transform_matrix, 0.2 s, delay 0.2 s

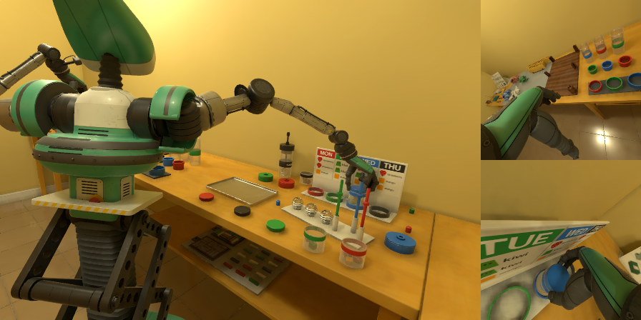R 312 -820 82, -1 0 -100, -4 -100 0, 52, tips 16 14 124, 24 81 125, 6 80 125, -10 43 56, -22 42 51. L 379 382 340, 0 0 -100, -100 0 0, 96, tips 15 12 123, 21 -106 124, 4 -106 125, -13 -107 122, -28 -104 102. Base. Camera -637 -476 408, 96 12 -25, 14 -99 5
right matrix: 0.999 -0.039 -0.005 0.312 -0.039 -0.999 -0.002 -0.820 -0.005 0.002 -1.000 0.082; gripper: 0.052; thumb: 0.016 0.014 0.124; index: 0.024 0.081 0.125; middle: 0.006 0.080 0.125; ring: -0.010 0.043 0.056; little: -0.022 0.042 0.051
left matrix: 0.000 -1.000 0.000 0.379 -1.000 0.000 0.000 0.382 0.000 0.000 -1.000 0.340; gripper: 0.096; thumb: 0.015 0.012 0.123; index: 0.021 -0.106 0.124; middle: 0.004 -0.106 0.125; ring: -0.013 -0.107 0.122; little: -0.028 -0.104 0.102
base: 0.000 0.000 0.000

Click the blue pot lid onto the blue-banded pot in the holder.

right matrix: 0.999 -0.039 -0.005 0.312 -0.039 -0.999 -0.002 -0.820 -0.004 0.002 -1.000 0.074; gripper: 0.037; thumb: 0.019 0.050 0.115; index: 0.022 0.062 0.122; middle: 0.006 0.063 0.120; little: -0.021 0.042 0.051
left matrix: 0.000 -1.000 0.000 0.378 -1.000 0.000 0.000 0.382 0.000 0.000 -1.000 0.340
